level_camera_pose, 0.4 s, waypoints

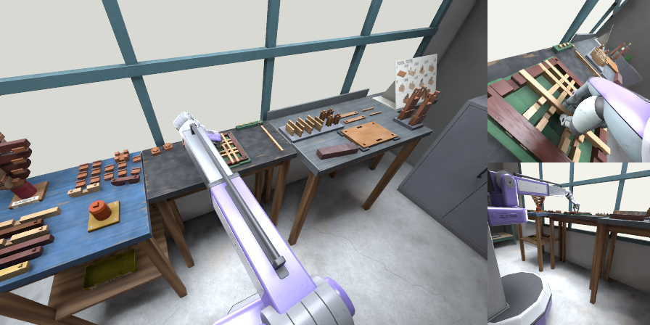R -146 633 779, 3 100 2, 85 -3 53, 7, tips 15 37 122, 23 60 122, 6 57 123, -8 29 64, -17 31 57. Base. Camera 1487, 0 68 73, 100 0 0
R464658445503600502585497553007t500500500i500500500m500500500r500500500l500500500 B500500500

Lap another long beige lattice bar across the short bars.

R464660444503600502585497553000t500511496i499497499m500493497r500499499l500500501
